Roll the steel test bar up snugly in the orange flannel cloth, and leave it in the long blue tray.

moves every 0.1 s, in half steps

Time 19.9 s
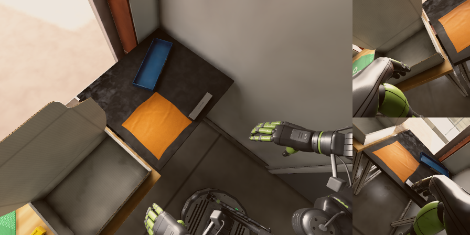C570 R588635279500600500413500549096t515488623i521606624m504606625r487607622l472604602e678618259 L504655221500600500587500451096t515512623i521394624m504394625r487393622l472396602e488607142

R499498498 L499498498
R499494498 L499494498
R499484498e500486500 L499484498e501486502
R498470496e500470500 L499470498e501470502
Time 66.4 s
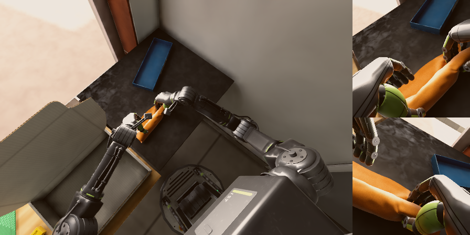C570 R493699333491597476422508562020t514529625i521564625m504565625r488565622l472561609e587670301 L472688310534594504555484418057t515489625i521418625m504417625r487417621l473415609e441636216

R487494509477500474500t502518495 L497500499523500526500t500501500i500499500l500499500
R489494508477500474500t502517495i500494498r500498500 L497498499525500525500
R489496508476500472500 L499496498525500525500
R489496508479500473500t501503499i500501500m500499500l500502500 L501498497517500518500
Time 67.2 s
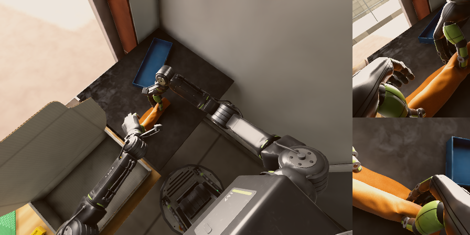C570 R489699337523583450432551553023t514528624i521566625m504565625r487565622l472564609e561655311 L470688311514597522556511418058t515489625i521417625m504417625r487417621l473414609e441640212

R485494510504502503500t501498500i500502500m500502500r500504499l500507500
R488494511507502505500t500493500i499506500m500506500r500508499l500508500
R490494510507500505500t500496500i500504500
R501492511509500509500t500495500i500505500m500505500l500505500
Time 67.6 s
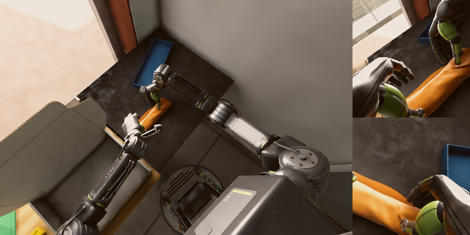C570 R485698339520586453430546555034t515523624i521572625m504572625r487573621l472573609e559653312 L470688311514597522555511418058t515489625i521417625m504417625r487417621l473414609e441640212

R515488510512500514500t500497500r500502500l500503500
R523486513513500516500t500497500i500502500m500502500r500502500l500503500
R522484511513500516500t500497500i500503500m500503500r500503500l500503500
R522484511512500514500t500497500
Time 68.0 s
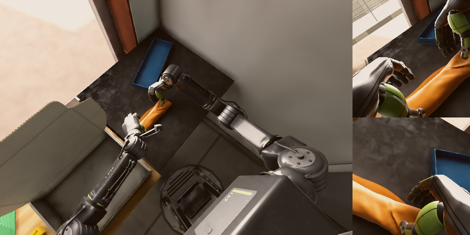C570 R489695343509592462426532559041t515519624i521575625m504575625r487576621l472577609e568658311 L470688311514597522555511417058t515489625i521417625m504417625r487417621l473414609e441640212

R522484511512500514500t500497500i500503500m500503500r500503500l500503500
R522486511513500516500
R521486509512500514500
R514490506507500510500
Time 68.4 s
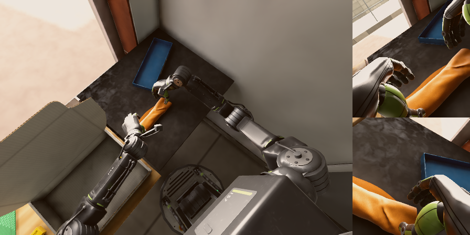C570 R493693346499595470423519561045t515517624i521577625m504577625r487578621l472579609e577661310 L470688311514597522555511418058t515489625i521417625m504417625r487417621l473414609e441640212

R505494502
hold
hold
R517496498506500508500t500501500i500499500m500499500r500498500l500499500 L509502509498498501500t500501500i500499500m500499500r500499500
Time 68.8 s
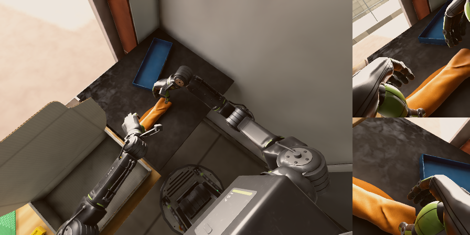C570 R493692346497596471423517561045t515517624i521577625m504577625r487578621l472580609e578662310 L470689311514597522556511418058t515489625i521417625m504417625r487417621l473414609e441640212

R533492498514500518500m501500500r500497500l500498500 L520506521497498504500t500502500i500498500m500497500r500497500l500498500
R539492497517500523500t501505500i500497500m500499500 L531514533494498506500
R536494495518498525500t500502500m500497500r500498500l500498500 L536520537489498506500t500502500i500498500
R529498491519498524500t500504500i500497500m500498500 L529526532488498507500
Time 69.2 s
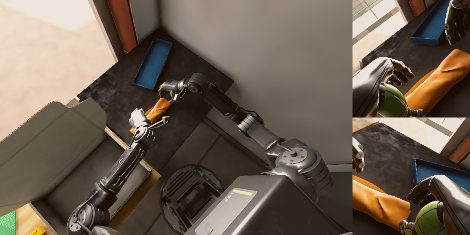C570 R501691346481597483421495562040t515520624i521574625m504575625r487575621l472577609e591667305 L477693318510598516557508418062t515491625i521415625m504414625r487414621l473412609e447642222

R523498488520498525500t500500501i500499500m500498500 L519528524490500507500
R518498486520498525500t500504500i500498500 L513530516490500507500
R512500484518500525500t500499500i499500500m500499500 L511528512490500507500
R509502484518500525500i500501500 L510526510492500506500e524498528
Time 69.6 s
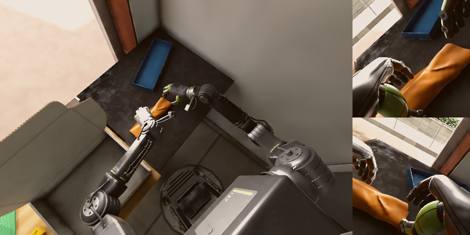C570 R504691344462593496424472559037t515522624i521573625m504574625r487575621l472577609e603671297 L479700322505600508556504417063t515492625i521414625m504414625r487414621l473412609e454643230

R508504482520498525500i500501500r500499500l501499500 L508520507494500506500t500495500i500505500m500505500r500505500l500505500
R506504481520498525500 L503510505496500502500
R504504482518500525500i500499500 L501502502499500498500t500490500i500510500m500510500r500510500l500509500
R500502484513500520500 L497498499498500496500t500496500i500505500m500505500r500505500l500504500
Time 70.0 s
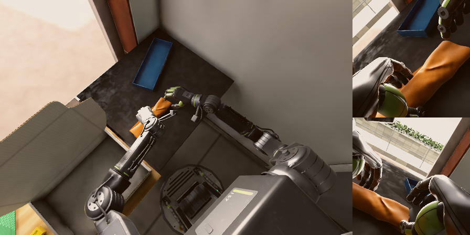C570 R504692341446584509432450553039t515520624i521573625m504574625r487574621l473576609e611674287 L480702323504600505556502417048t515485625i521421625m504422625r487422621l473420609e456643233

R501502488510500515500 L496498497t500496500i500505500m500505500r500505500l500504500
R501502493 L499498498499500498500t500501500i500501500m500499500r500504500l500504500
Lt501490498i500506499m500503499r500505500l500505500
Lt501479495i499512498m500506499r500504500l500505500
